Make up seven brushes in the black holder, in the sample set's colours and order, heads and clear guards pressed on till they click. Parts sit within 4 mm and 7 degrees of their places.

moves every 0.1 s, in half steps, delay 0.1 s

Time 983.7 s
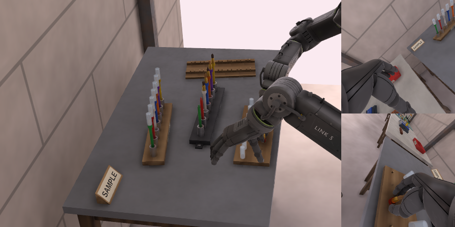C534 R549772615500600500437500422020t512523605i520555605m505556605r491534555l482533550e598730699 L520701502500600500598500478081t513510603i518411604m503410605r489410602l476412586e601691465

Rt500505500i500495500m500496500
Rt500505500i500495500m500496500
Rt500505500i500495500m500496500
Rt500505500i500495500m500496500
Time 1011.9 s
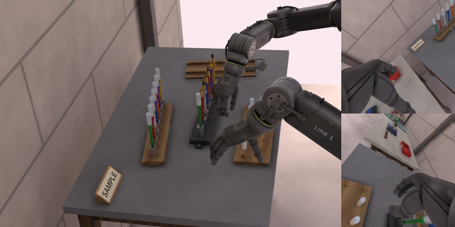C534 R524747613499600499437499422025t512521604i520558605m505558605r492533555l482533550e577714694 L520702502500600500598500478081t513510603i518411604m503410605r489410602l476412586e602691465

R554582469
R539570477
R524546487
R511524495
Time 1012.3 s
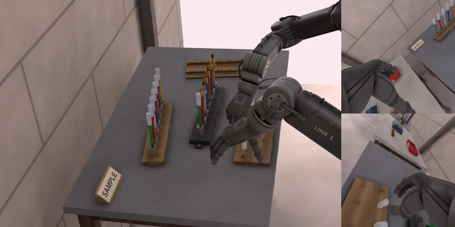C534 R533760607500600500437500422025t512521604i520558605m505558605r492533555l482533550e581722692 L520701502500600500598500478081t513510603i518411604m503410605r489410602l476412586e602691465

hold
hold
hold
R501518502
R501536502
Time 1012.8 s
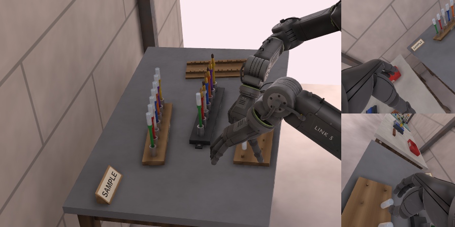C534 R533762607500600500437500422025t512521604i520558605m505558605r492533555l482533550e582724692 L520702502500600500598500478081t513510603i518411604m503410605r489410602l476412586e602691465

R502546501
R502540499
R502526499
hold
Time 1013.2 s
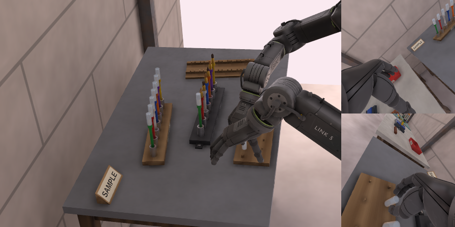C534 R533768607500600500437500422025t512521604i520558605m505558605r492533555l482533550e583726691 L520702502500600500598500478081t513510603i518411604m503410605r489410602l476412586e602691465

hold
R502502501t500503500i500499500m500498500
Rt500505500i500496500m500496500
Rm500496500
